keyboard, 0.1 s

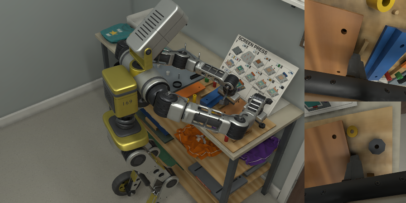R 512 1224 1212, 9 96 28, 67 15 -73, 0. L 401 1202 1335, 8 95 30, -68 -17 72, 0. Base. Camera 2051, 0 66 75, 100 1 0

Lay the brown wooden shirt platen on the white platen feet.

R> r7 k1 l1 L> r4 k1 l1
